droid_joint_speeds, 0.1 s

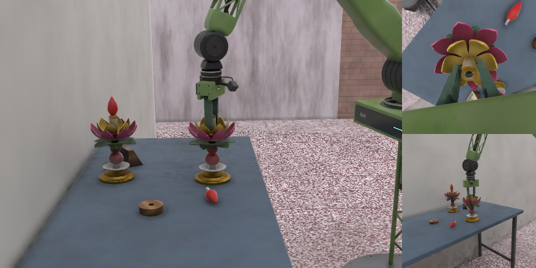R joints 1 37 119 0 24 -143, 743 -12 939, 0 0 -100, 62 79 0, 34. Torso joints 678. Base. Camera 1171 1495 1333, -24 -93 -26, -97 26 -2

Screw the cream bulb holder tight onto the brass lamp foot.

[0.00, 0.00, 0.00, 0.01, 0.01, -1.35, 0.67, 0.000, 0.000, 0.000, 0.00]
